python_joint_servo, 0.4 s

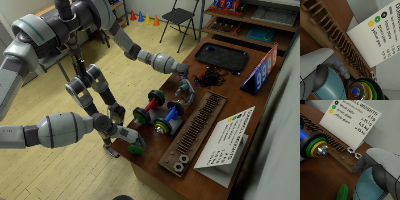R joints 86 66 -109 123 31 -42 71, 546 -215 135, -3 11 -99, 97 26 0, 73, tips 21 -5 154, 21 122 155, 8 54 93. L joints 12 25 1 88 93 -60 37, 612 226 87, 1 -100 -1, -84 -2 54, 42, tips 22 -15 153, 22 -101 155, 9 -54 93. Torso joints 551. Base. Camera 990 -549 1090, -42 50 -75, 82 56 -9
right.servo_j([1.507, 1.149, -1.895, 2.149, 0.545, -0.735, 1.246])
right.gripper.move(0.073)
right.move_thumb(0.021, -0.005, 0.154)
right.move_index(0.021, 0.122, 0.155)
right.move_middle(0.008, 0.054, 0.093)
left.servo_j([0.202, 0.443, 0.015, 1.535, 1.632, -1.048, 0.648])
left.gripper.move(0.042)
left.move_thumb(0.022, -0.015, 0.153)
left.move_index(0.022, -0.101, 0.155)
left.move_middle(0.009, -0.054, 0.093)
torso.move(0.551)
base.move(0.000, 0.000, 0.000)

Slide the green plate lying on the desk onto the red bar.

right.servo_j([1.587, 1.160, -1.976, 2.103, 0.693, -0.572, 1.020])
right.gripper.move(0.072)
right.move_index(0.021, 0.121, 0.155)
left.servo_j([0.203, 0.444, 0.015, 1.536, 1.632, -1.048, 0.648])
left.gripper.move(0.043)
